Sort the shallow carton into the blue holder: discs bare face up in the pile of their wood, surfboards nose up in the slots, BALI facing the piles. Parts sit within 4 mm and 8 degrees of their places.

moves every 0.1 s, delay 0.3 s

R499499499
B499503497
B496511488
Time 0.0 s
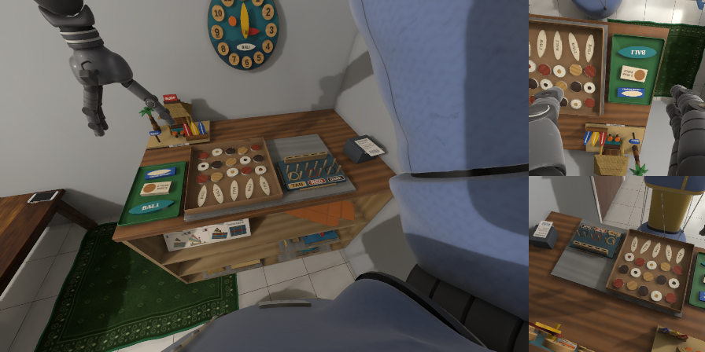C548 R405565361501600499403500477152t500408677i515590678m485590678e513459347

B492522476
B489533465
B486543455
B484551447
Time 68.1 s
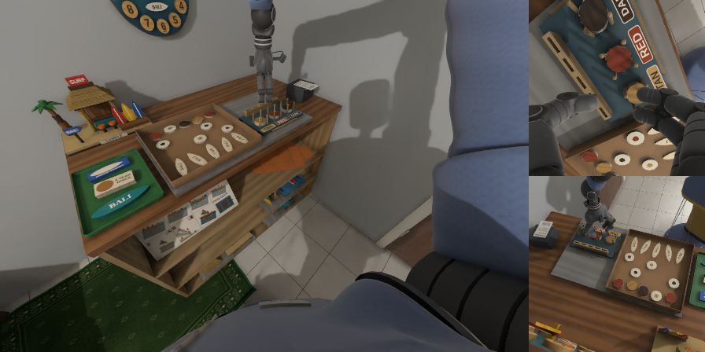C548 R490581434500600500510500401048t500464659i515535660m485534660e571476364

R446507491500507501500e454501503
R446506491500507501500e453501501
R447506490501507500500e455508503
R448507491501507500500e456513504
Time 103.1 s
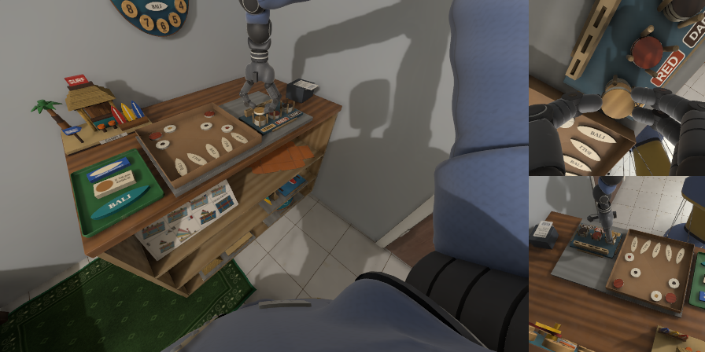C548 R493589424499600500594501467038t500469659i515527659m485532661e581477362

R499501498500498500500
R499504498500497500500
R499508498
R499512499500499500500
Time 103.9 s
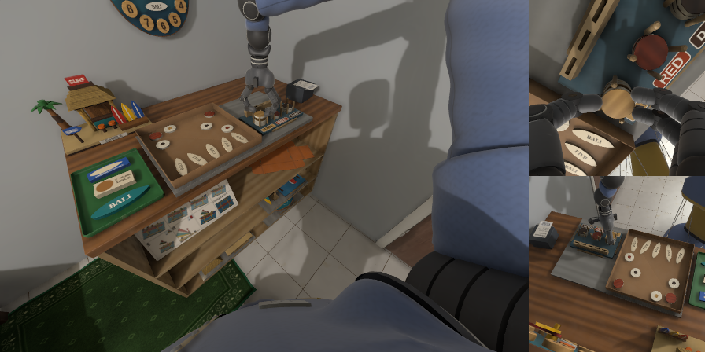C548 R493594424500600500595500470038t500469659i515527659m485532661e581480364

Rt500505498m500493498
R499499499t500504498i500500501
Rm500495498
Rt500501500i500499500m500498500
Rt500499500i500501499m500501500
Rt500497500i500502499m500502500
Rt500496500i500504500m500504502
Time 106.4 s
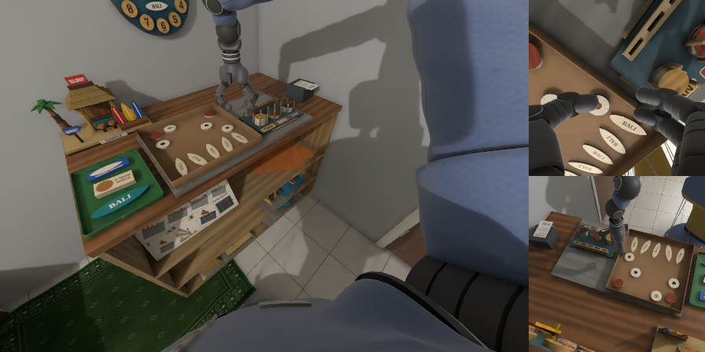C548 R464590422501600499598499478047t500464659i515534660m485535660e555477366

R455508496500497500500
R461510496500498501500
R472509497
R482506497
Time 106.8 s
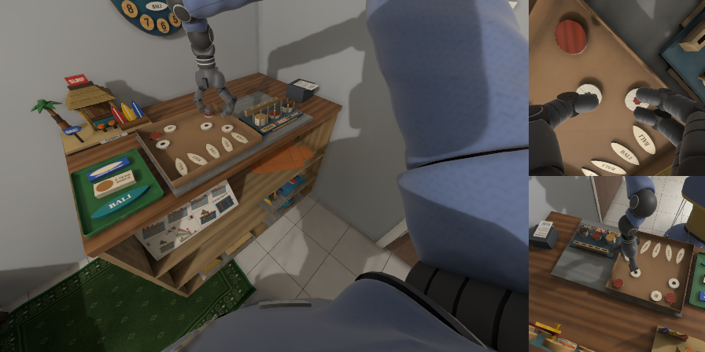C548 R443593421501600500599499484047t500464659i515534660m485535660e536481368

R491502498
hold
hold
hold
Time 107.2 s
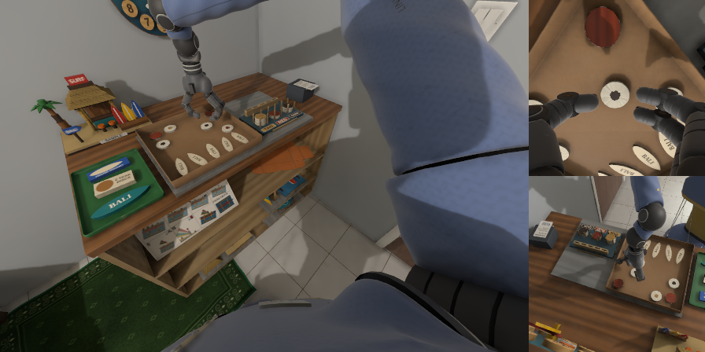C548 R434597420500600500599500485047t500464659i515534660m485535660e529484368

hold
R500502499
R500507499
R500512500
R500514500
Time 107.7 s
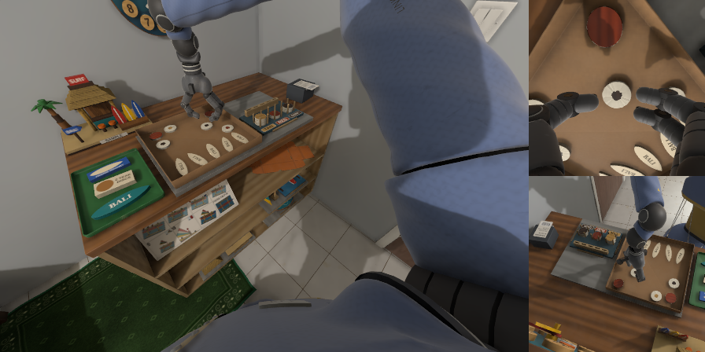C548 R434597420500600500599500485047t500464659i515534660m485535660e530484368

R499512499
R499509499
hold
R500500499
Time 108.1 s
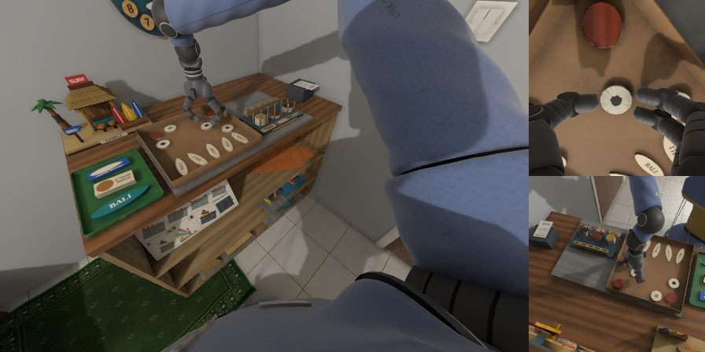C548 R435602421500600500599500485047t500464659i515534660m485535660e530488370

hold
hold
R499499499t500504500i500496500m500496500
Ri500495500m500495500
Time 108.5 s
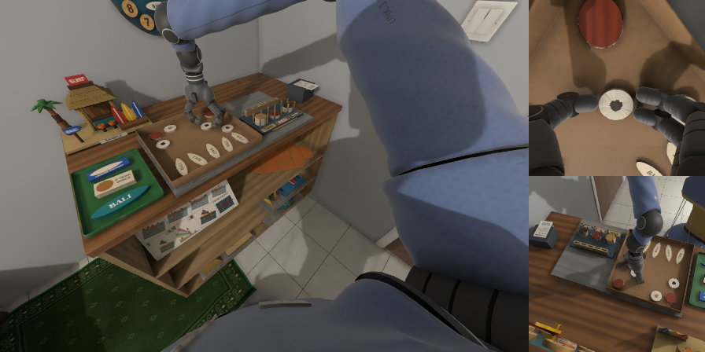C548 R435604421500600500599500485047t500464659i515534660m485535660e530488370

Ri500495500m500495500
Rt500502499i500499500m500499500
Rt500504499i500499500m500498499
Rt500506498i500498499m500497498
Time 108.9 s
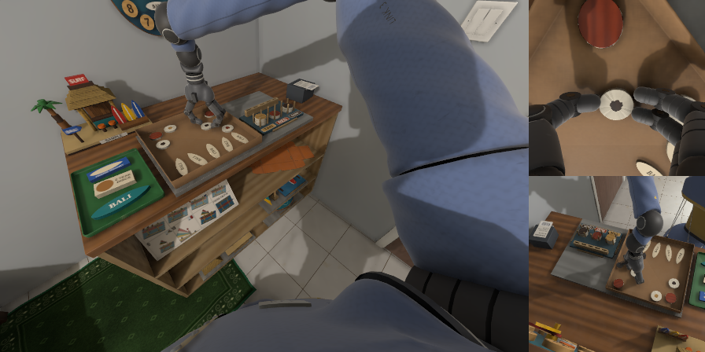C548 R435604421500600500599500485040t500467659i515530660m485531660e530488370

R499498499t500507498i500497499m500495498
R499492499501499500500t500506498e496495497
R499486499502498499500m500493498
R495479500509495499500i500498499m500492497
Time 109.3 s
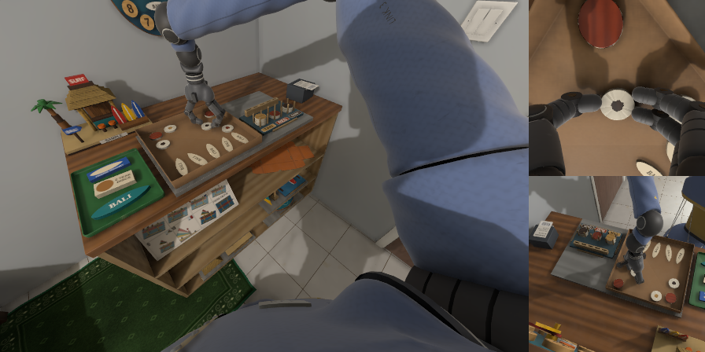C548 R435604421500600500599500485038t500469659i515528659m485532661e530488370

R490479503516491499500
R488483504520487499500
R487491504522486499500
R487495504523486501500
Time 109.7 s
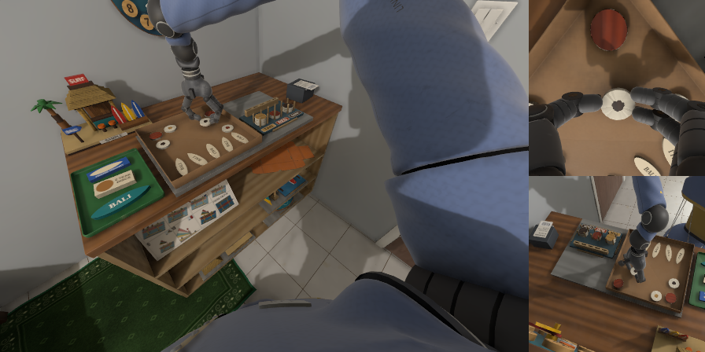C548 R433597422500599512600501493037t500469659i515527659m485533661e529480366

R488496504523486502500
R489495505523486504500
R488496504523485505500
R489497504522485507500
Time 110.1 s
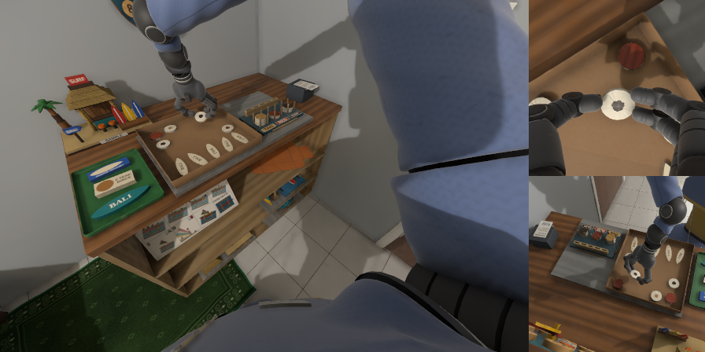C548 R427594426494590543599500514037t500469659i515527659m485533661e529473362

R489497504522485508500e516503504
R491498505522486509500e519508508
R490498505521485510500e530524519
R491499505520485511500e546544530
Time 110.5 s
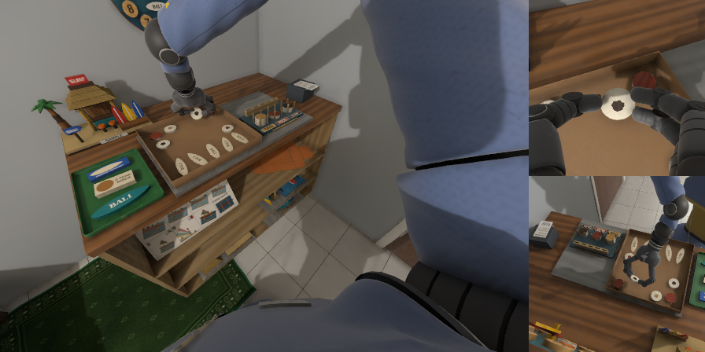C548 R422593429475571566593500536037t500469659i515527659m485533661e534472362

R492500506519486512500e556558534
R494501507516488512500e552558529
R494501507513490510500e541550521
R493501505512490509500e531545516
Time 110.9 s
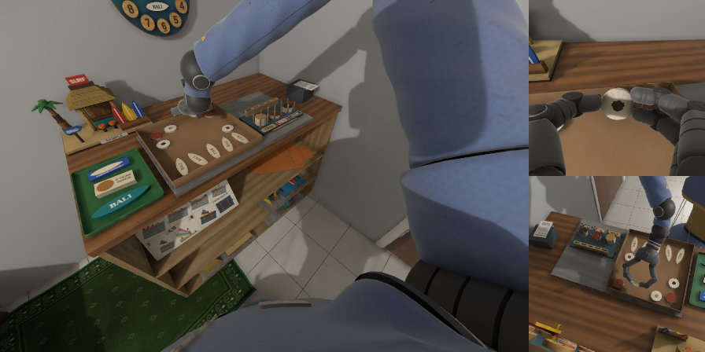C548 R417592431451544575584500554037t500469659i515527659m485533661e550486371

R493506506509493507500e521543514
R494512509505496505500e508534511
R493514508e498524508
R495510504
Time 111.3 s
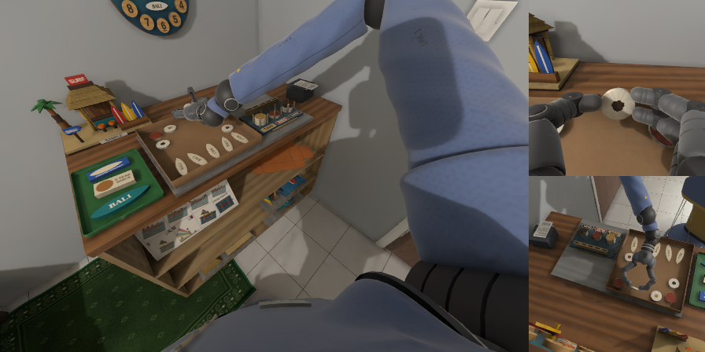C548 R414593434438526574577499564037t500469659i515527659m485533661e563504378

R498505500501499501500
R499501499
hold
hold
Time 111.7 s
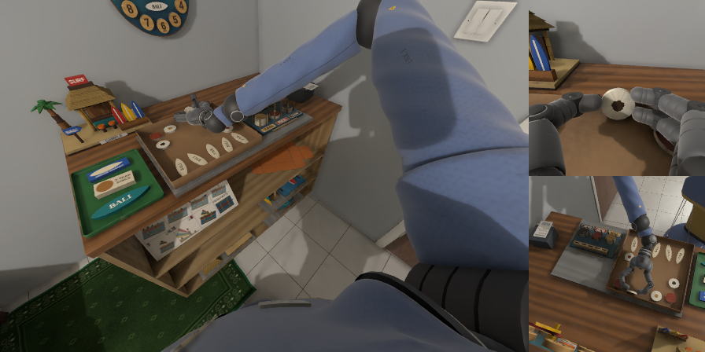C548 R412598437436523573575500566037t500469659i515527659m485533661e562510380

hold
Rt500502499i500499500m500497499
Rt500499500i500501500m500501500
Rt500498500i500502500m500502500
Rt500496500i500504500m500504502
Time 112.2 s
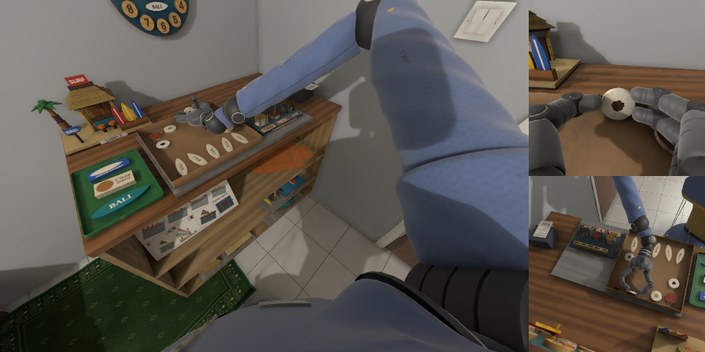C548 R412598437436522573575500566037t500469659i515527659m485533661e562510380

Rt500495500i500506501m500503501
Ri500506501m500501499
hold
Rm500499499
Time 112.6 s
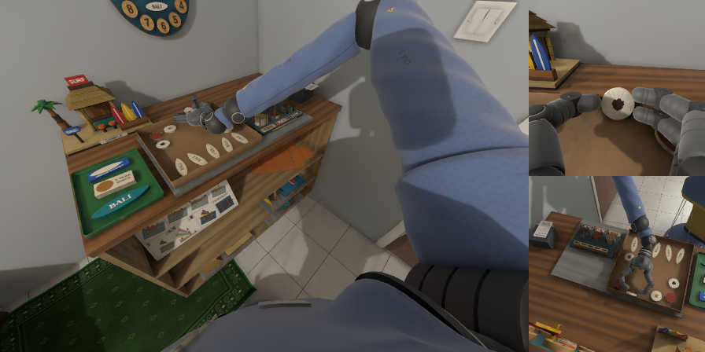C548 R412598437436522573575500566044t500466659i515530659m485535662e562510380

hold
Ri500501501
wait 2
R499492501
R497485503
R492481509
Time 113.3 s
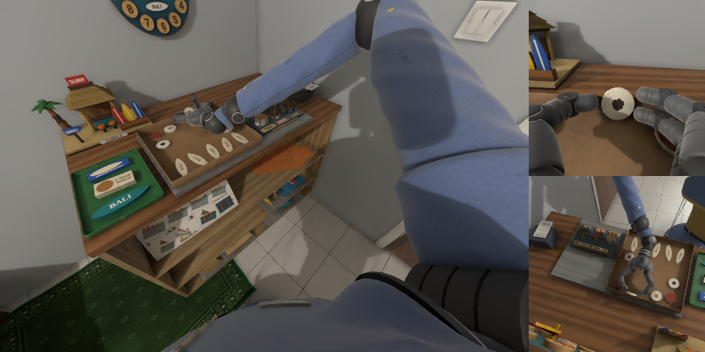C548 R412598437436522573575500566048t500464659i515535661m485535660e562510380

R485484515
R477490517
R473497513
R475500499
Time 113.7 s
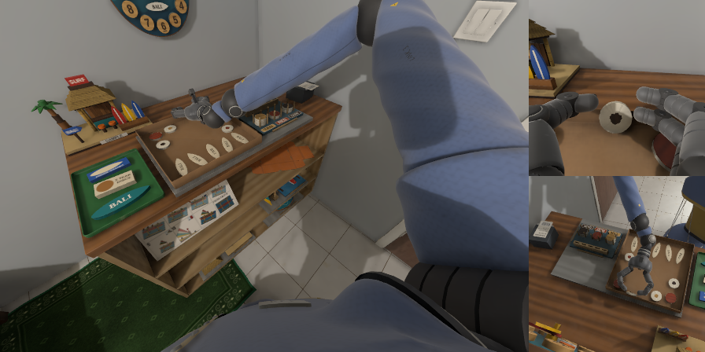C548 R408591441436522573575500566048t500464659i515535661m485535660e561508380

R482500485
R495499480499500499500
R506499482497500497500
R509498486493500494500e508491497
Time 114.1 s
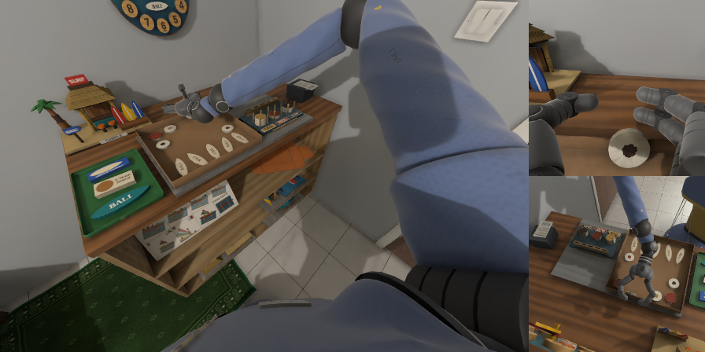C548 R399591442436522573575500566048t500464659i515535661m485535660e553510380

R509499487489500490500e505486495
R508499489487500488500e501482494
R509499490485501487500
R508499494485501486500
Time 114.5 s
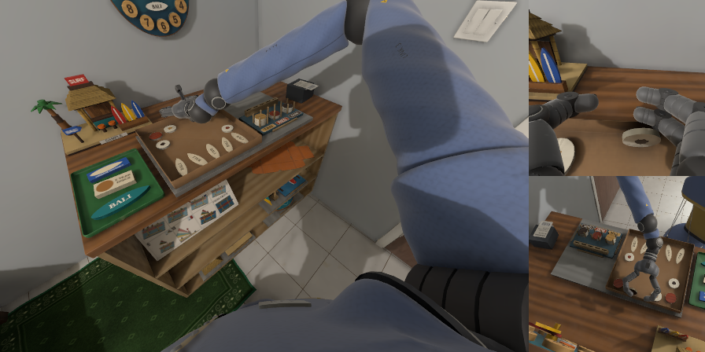C548 R402592435438534570575500566048t500464659i515535661m485535660e555505379

R506499497485501486500
R505499500485502487500
R504500500485502487500
R504499501485502486500
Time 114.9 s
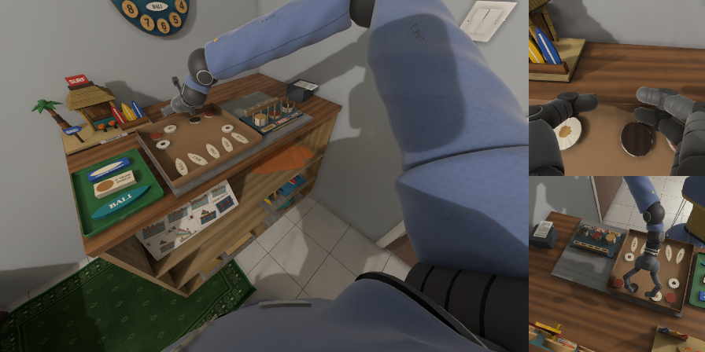C548 R406593433447559561576500566048t500464659i515535661m485535660e553497376

R504499501485502486500
R505500500485502487500
R505500500485502487500
R505500501485502487500
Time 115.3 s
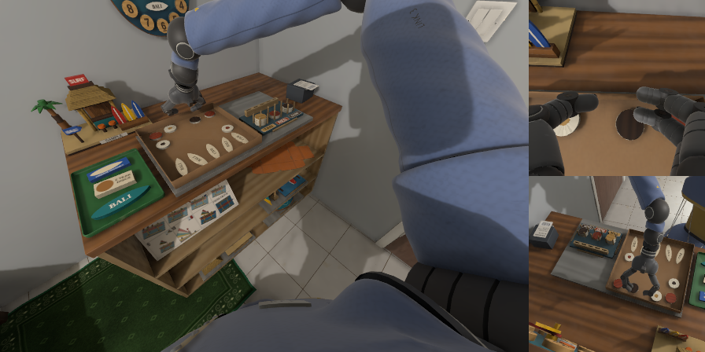C548 R409594433462580546577500563048t500464659i515535661m485535660e544492374

R504500501485502487500
R505501501485502488500
R506501500485501488500
R506501500485501488500
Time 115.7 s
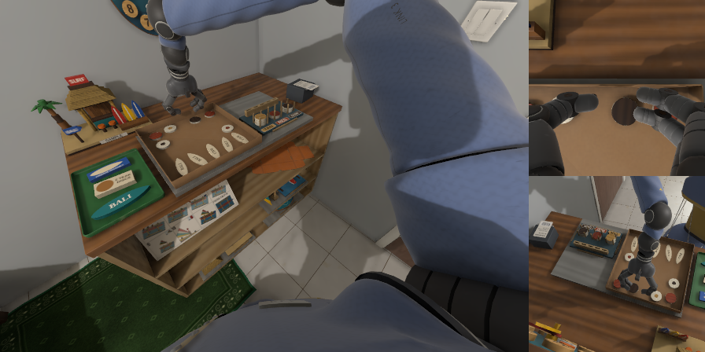C548 R412595433479594527579500561048t500464659i515535661m485535660e530490371

R505501500487501489500
R502500499490501491500e453506486
R501500499494501494500
R501498499
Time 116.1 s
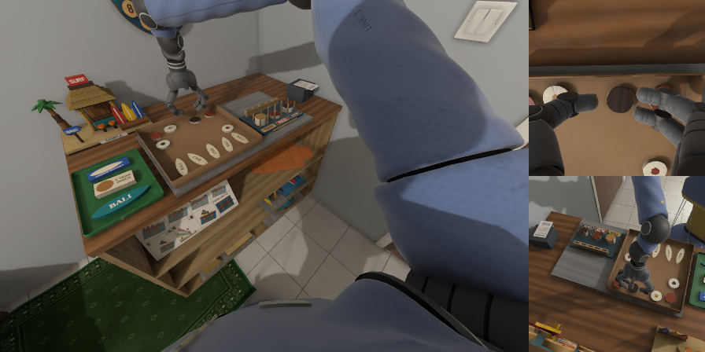C548 R416596433494600506580501560048t500464659i515535661m485535660e513492368

hold
R500499500500500499500
R499500499
hold
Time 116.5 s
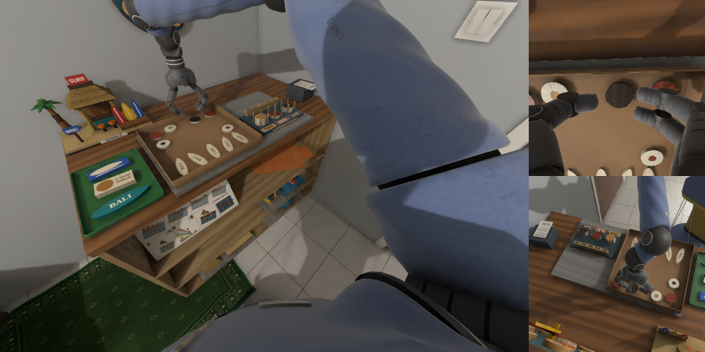C548 R416595433499600500581500559048t500464659i515535661m485535660e505492365

hold
hold
R501498499
hold
hold
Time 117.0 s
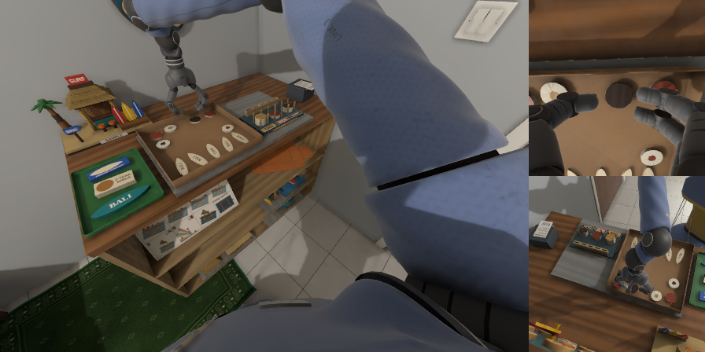C548 R416596433500600500581500559048t500464659i515535661m485535660e504492365

hold
R500504498
R500509498
R501513499
R501515500
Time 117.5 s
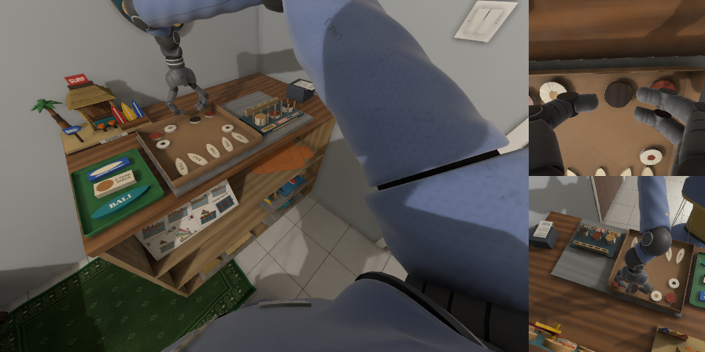C548 R417596433500600500581500559048t500464659i515535661m485535660e504492365

R501514500
R500510499
R500504499
hold
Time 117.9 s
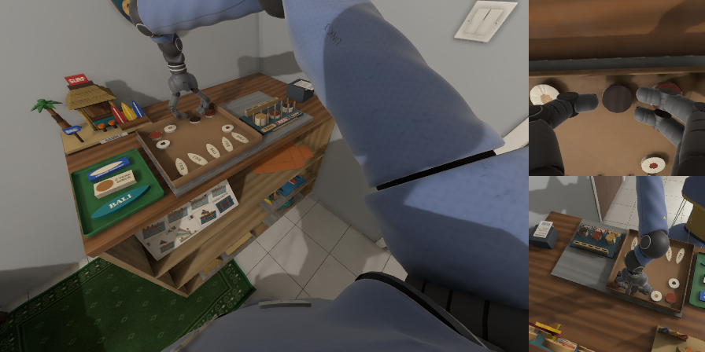C548 R417602433500600500581500559048t500464659i515535661m485535660e505496367

hold
R499499498
hold
hold
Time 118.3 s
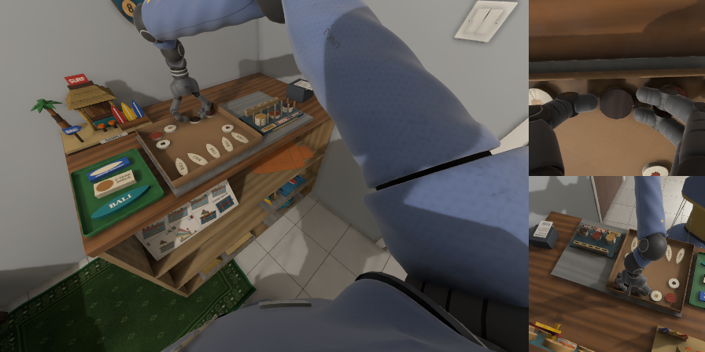C548 R417604433500600500581500559048t500464659i515535661m485535660e506496368

hold
R499499499
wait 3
Rt500505500i500495500m500495500
hold
Rm500495500
Rt500502499i500499499m500499499
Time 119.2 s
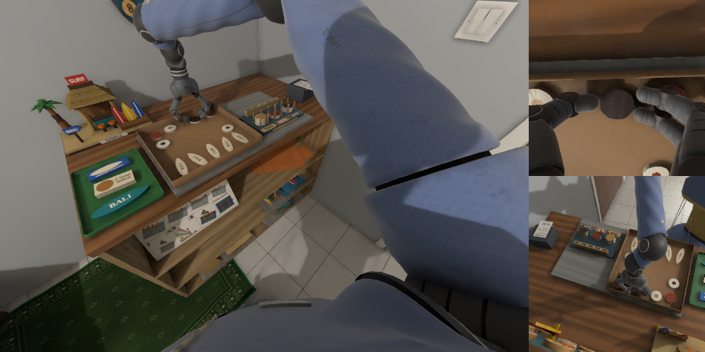C548 R417604433500600500581500559048t500464659i515535661m485534660e505496367

Rt500504498i500498499m500498499
Rt500506497i500497498m500496498
Rt500506498i500496499m500494498
hold
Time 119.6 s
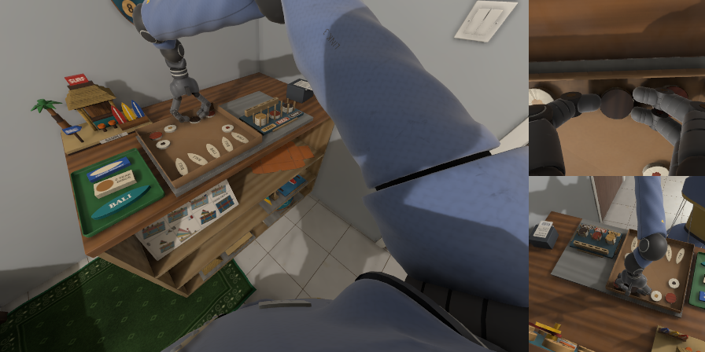C548 R417604433500600500581500559040t500468659i515530660m485531660e505496367

R499495498
R499489498t500506498m500492498
R501478499
R503465499500501500500
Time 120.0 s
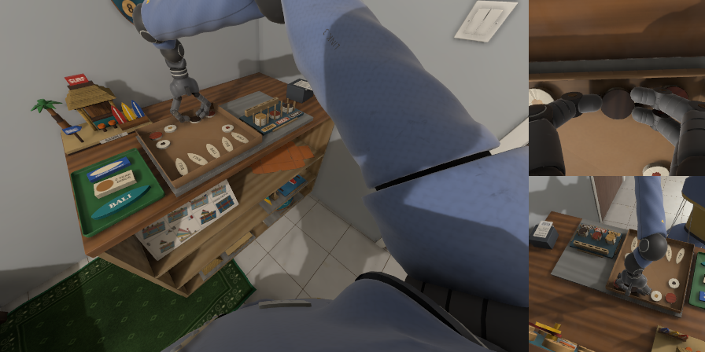C548 R417604433500600500581500559038t500469659i515527659m485532661e505496367

R512460501500504500500
R525465504500507500500e516480496
R538477507499511500500e526479498
R547488509499513500500e535485503
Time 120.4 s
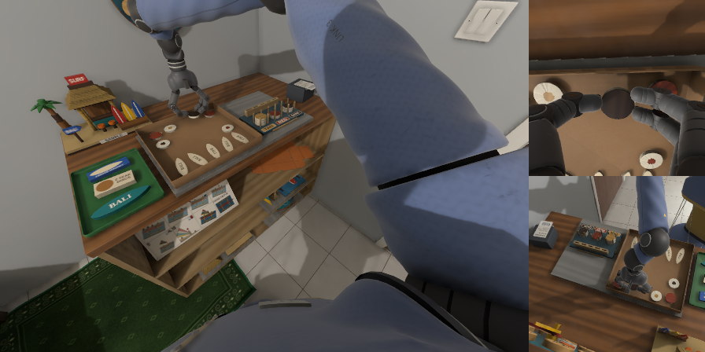C548 R418593433500600500582500558038t500469659i515527659m485532661e507489365

R549497508500514500500
R550499508500515500500
R550499508500515500500
R549499508500514499500
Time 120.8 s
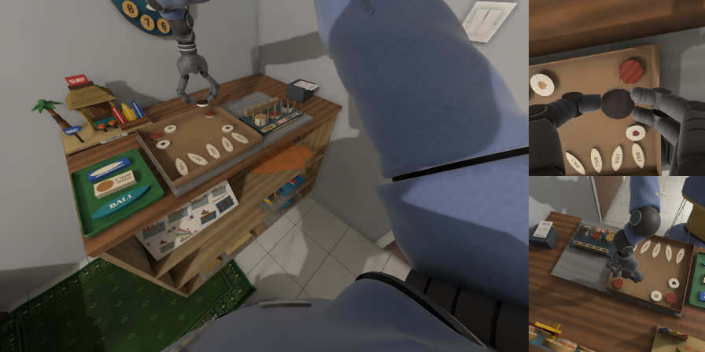C548 R435585437500600500590500543038t500469659i515527659m485532661e523481366

R550498508499514499500
R550498508499514500500
R551499509500515500500
R550499509500514499500
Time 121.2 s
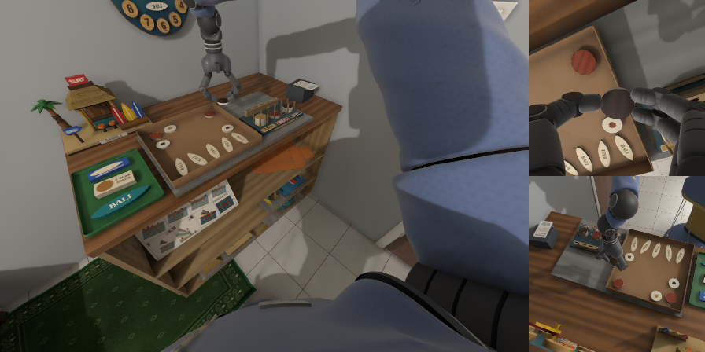C548 R457586440500600500597500523038t500469659i515527659m485532661e543481368

R550498508500514499500
R549498507500514500500
R550498508500515500500e532502497
R549498509500515499500e524493492
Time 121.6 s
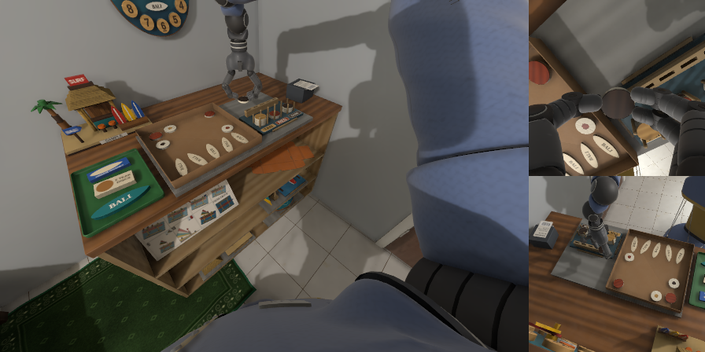C548 R479586445500600500600500501038t500469659i515527659m485532661e561482368

R548498507500514499500e523494493
R548498507500513500500e528501495
R547502507500511500500
R541504507500508499500
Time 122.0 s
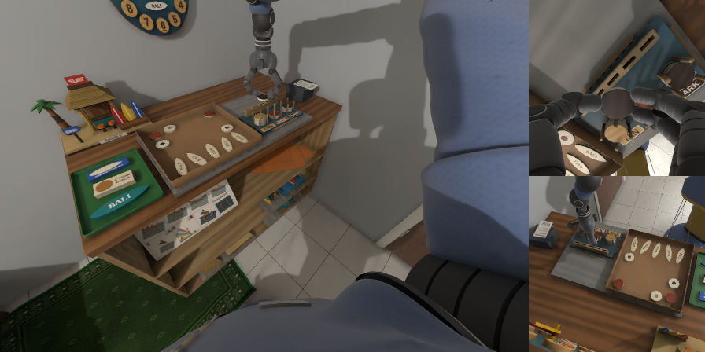C548 R501585448500600500598500479038t500469659i515527659m485532661e575480365

R531505505500505499500
R521504503
R513502501
hold
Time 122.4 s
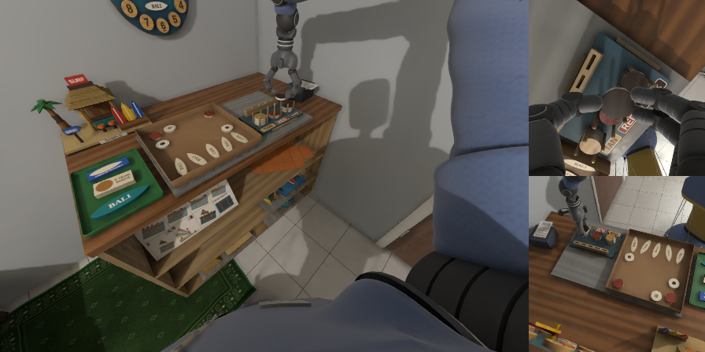C548 R520587451500600500594500465038t500469659i515527659m485532661e586482363

R500499499
hold
Rt500505498i500498499m500492496
R499499498500499500500
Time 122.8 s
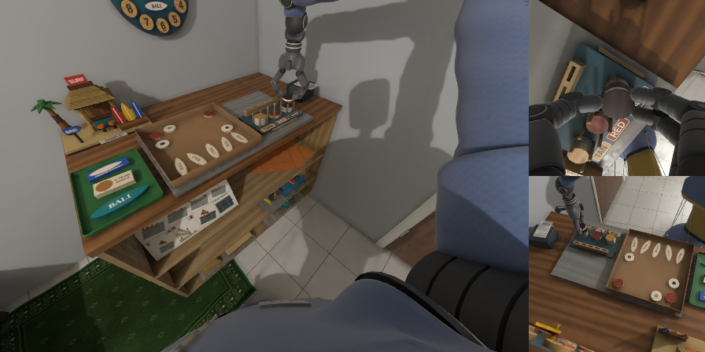C548 R525588452500600500593500464038t500469659i515527659m485532661e588482363

R499501498500497500500
R499505498500496500500
R499510499
R499513499500499500500
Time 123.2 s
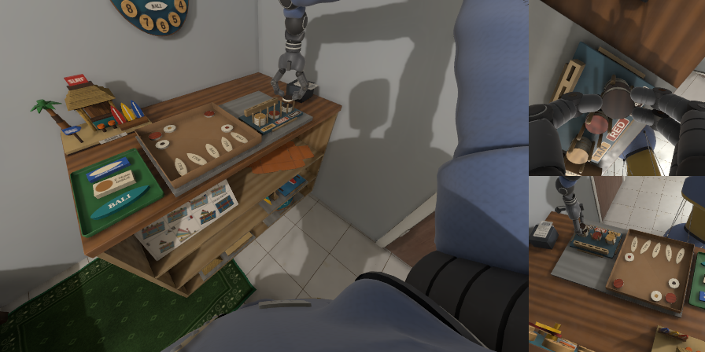C548 R525589452500600500594500466038t500469659i515527659m485532660e588482363

R499514499
R499510498
R499503498
hold
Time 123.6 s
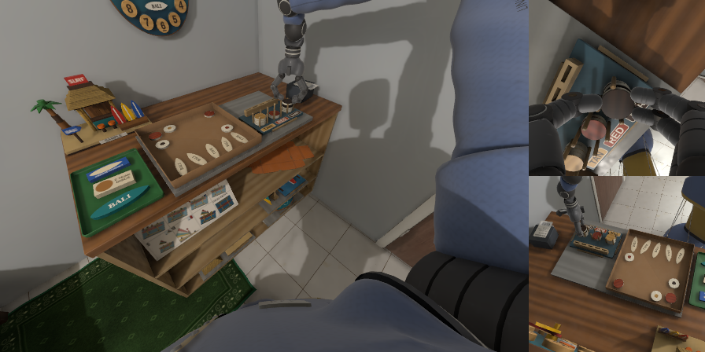C548 R524595452500600500595500468038t500469659i515527659m485532660e589485365

R499499499
hold
Rt500503499i500499500m500496499
Rt500500501i500499500m500500501
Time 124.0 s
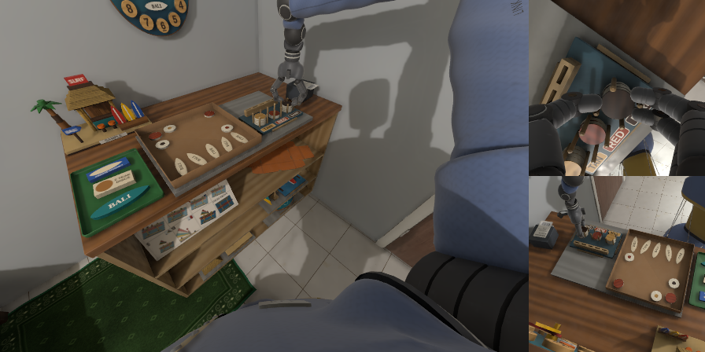C548 R524596452500600500595500468038t500469659i515527659m485532660e589486365

Rt500498500i500502500m500502500
Rt500497500i500503500m500503501
Rt500495499i500505500m500505503
Rt500496500i500505501m500503502
Rt500498500i500505501m500500499
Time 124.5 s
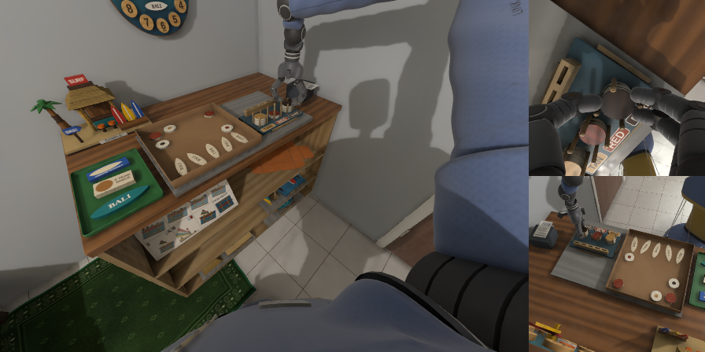C548 R524596452500600500595500468039t500468660i515527659m485533660e589486365

hold
hold
hold
R500491499
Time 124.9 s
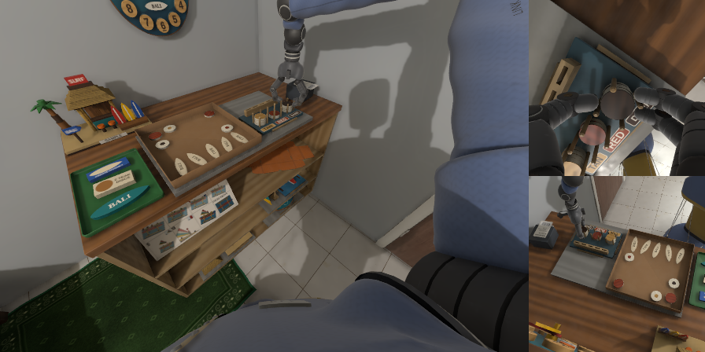C548 R524596452500600500595500468048t500464659i515533660m485535661e589486365

R498482498
R490474496501498500500
R480473493500496500500e483486498
R465483488500493500500
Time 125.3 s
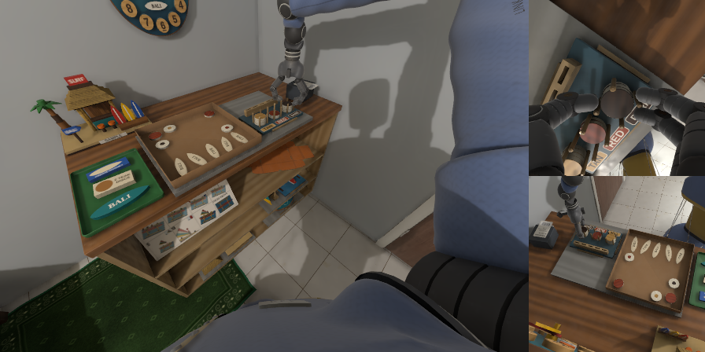C548 R524593452500600500595500468048t500464659i515534660m485535661e589484364

R452495486500490499500
R448502485500489499500
R447502484500490500500
R448501483500490501500
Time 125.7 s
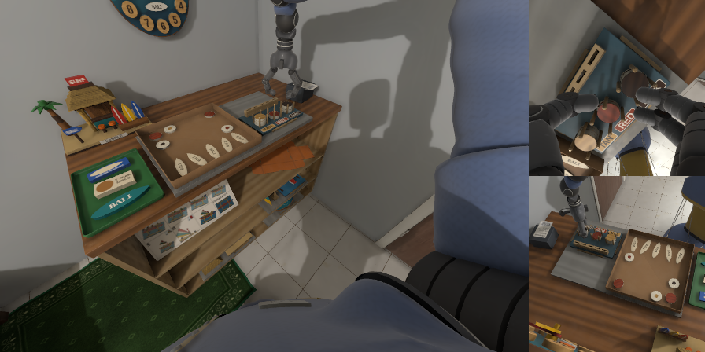C548 R511586448500600500597500478048t500464659i515534660m485535661e580480364

R449502483500489501500
R447502483500489500500e463500504
R447502484500490500500e461500503
R447501484500490500500
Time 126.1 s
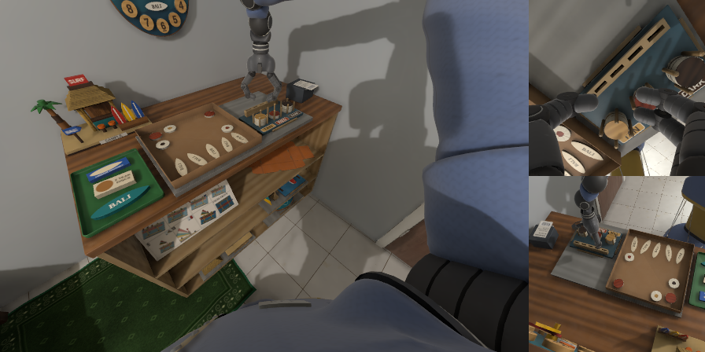C548 R488588442500600500600500494048t500464659i515534660m485535661e567479366

R449501484500490500500
R448501484500489501500
R447502483500489501500
R447502483500489501500
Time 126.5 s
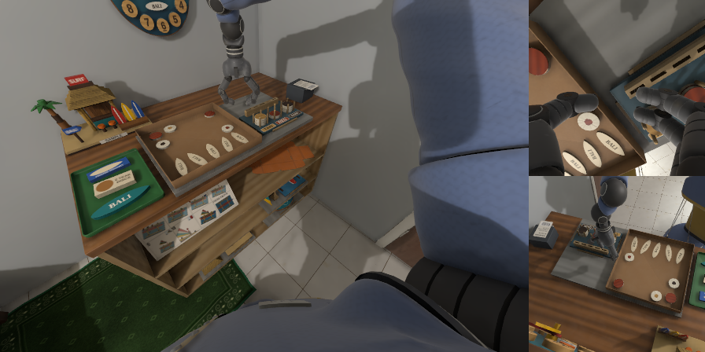C548 R468589436501600500600499507048t500464659i515534660m485535661e554478367

R448502484500490500500
R449502483501490500500
R448501483501490500500
R448501483500489501500
